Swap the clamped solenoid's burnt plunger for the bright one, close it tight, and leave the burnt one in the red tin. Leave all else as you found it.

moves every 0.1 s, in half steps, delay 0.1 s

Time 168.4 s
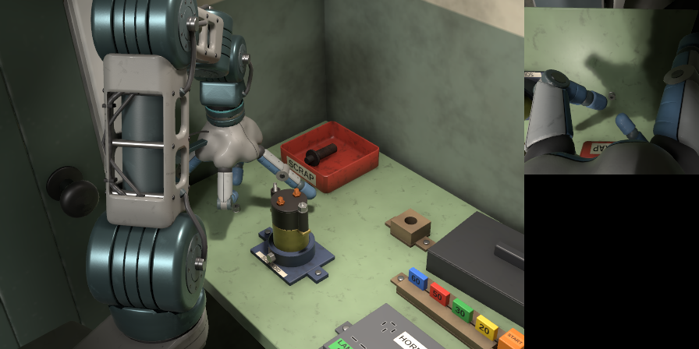C536 R479684488500600500513500599025t500478628i624500639m500522627r376500638e466578430

hold
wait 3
R500514500
R500528500499502502500
R500534500
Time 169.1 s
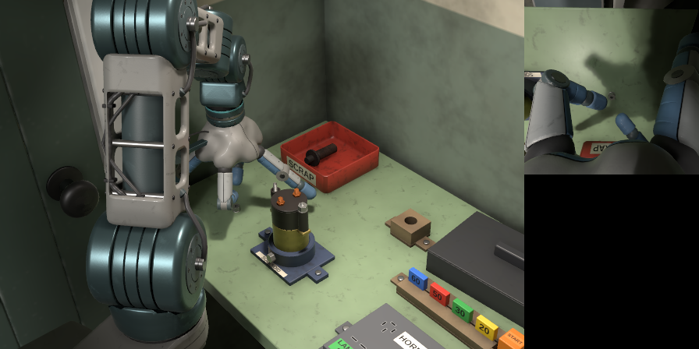C536 R479685488500600500513500599025t500478628i624500639m500522627r376500638e466578430

R500528500
R500524500
R500520500
R500512500
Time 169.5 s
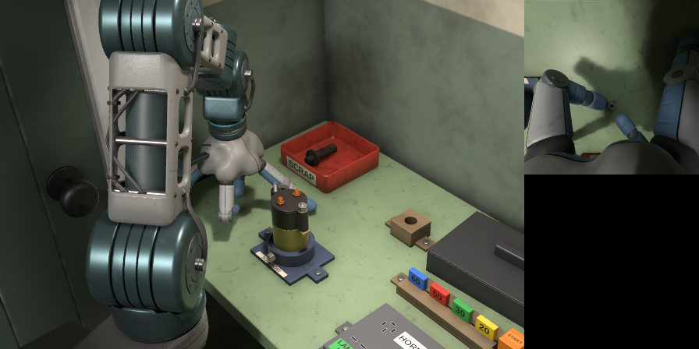C536 R479691488499600500514500599025t500478628i624500639m500522627r376500638e467580434

Ri501500499
Ri501500499
hold
hold
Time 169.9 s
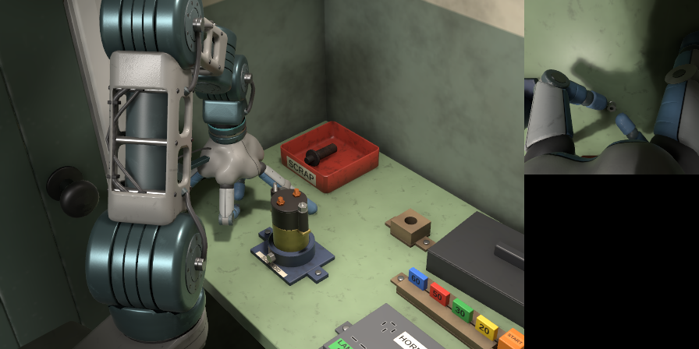C536 R479692489500600500514500599025t500478628i626500636m500522627r374500637e467581435

Rt500505500i498500502m500495501
hold
Rt500505499
Rt500505500m500495500
